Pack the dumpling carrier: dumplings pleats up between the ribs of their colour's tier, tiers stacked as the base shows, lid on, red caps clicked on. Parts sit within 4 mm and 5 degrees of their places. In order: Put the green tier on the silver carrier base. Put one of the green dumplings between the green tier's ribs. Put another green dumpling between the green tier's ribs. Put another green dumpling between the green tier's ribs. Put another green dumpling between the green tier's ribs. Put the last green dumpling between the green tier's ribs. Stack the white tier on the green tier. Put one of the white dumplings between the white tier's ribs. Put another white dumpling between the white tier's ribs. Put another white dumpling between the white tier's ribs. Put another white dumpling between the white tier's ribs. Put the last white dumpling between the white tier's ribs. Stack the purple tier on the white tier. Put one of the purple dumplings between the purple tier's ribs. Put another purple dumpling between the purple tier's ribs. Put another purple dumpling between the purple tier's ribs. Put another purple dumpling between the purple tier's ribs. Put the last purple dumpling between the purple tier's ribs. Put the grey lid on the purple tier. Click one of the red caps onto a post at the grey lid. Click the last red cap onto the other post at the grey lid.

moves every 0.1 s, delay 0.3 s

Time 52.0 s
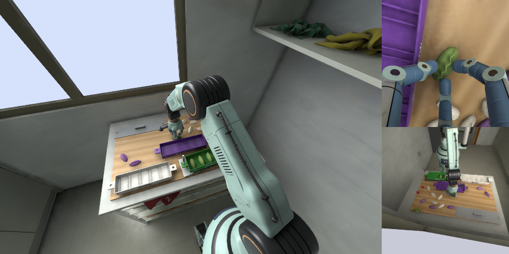C549 R478669384500600500497500600023t500479646i517510645m484509646e511552326

Rt500505500i496497500m498501500
Rt500505500i495497500
Rt500505500i500499500
Rt500501499i498499499m503498499
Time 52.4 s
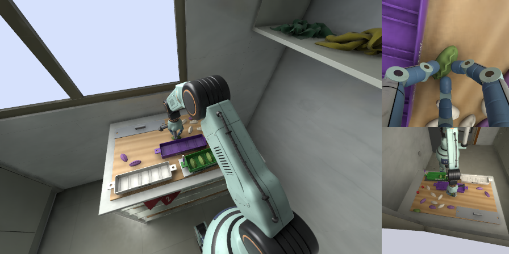C549 R478669384500600500497500600019t500482647i515509647m486508647e511552325

Rt500501499i497498498m505497499
R500501501t500502499i496497498
R502501504m504498499
R503501508
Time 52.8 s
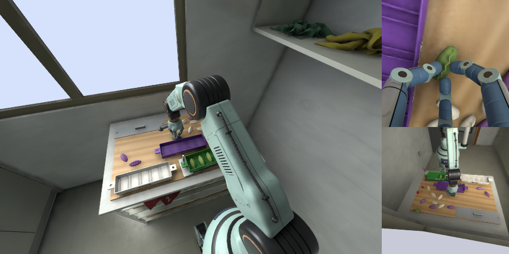C549 R478669384500600500497500600016t500485647i514508647m485508646e511552325

R504501511
R504501511t500502499i499499499m501499499
R503501508t500501500i499500500m499500500
Rt500499500i502501500m498501500
